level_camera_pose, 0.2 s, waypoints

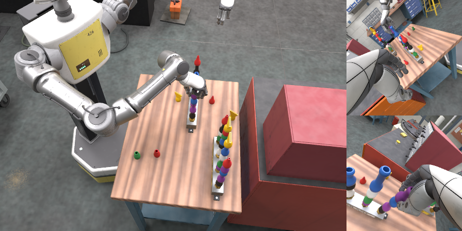R 95 945 738, 0 100 1, 99 0 -16, 22, tips 15 30 134, 26 69 135, 7 68 135, -11 46 61. L 255 899 1206, 0 100 0, 29 0 96, 42, tips 14 -21 134, 26 -80 135, 6 -80 135, -11 -43 71. Base. Camera 1196, 0 83 55, 100 0 0
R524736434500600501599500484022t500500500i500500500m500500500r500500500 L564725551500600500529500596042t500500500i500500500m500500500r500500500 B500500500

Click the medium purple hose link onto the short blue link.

R524741435500600501599500484006t502534487i497483494m499483493r500499499 L564725552500600500529500596042t500501500
